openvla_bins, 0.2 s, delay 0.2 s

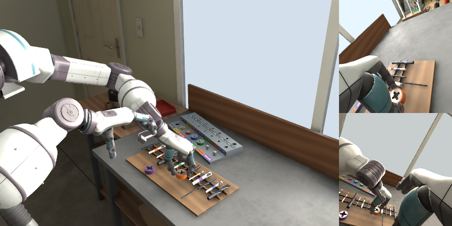R -119 86 995, 31 68 66, 81 -56 19, 119, tips 21 -14 152, 30 130 154, 6 130 154. L 45 218 1192, 7 89 44, -99 0 16, 20, tips 21 -30 153, 23 -85 155, 9 -55 80. Base. Camera 790, -5 -90 -44

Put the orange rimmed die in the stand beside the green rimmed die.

128 128 128 128 128 128 255 128 128 128 128 128 128 128 128 128 148 108 160 128 143 135 10 128 128 128 128 128 128 128 128 128 128 128 128
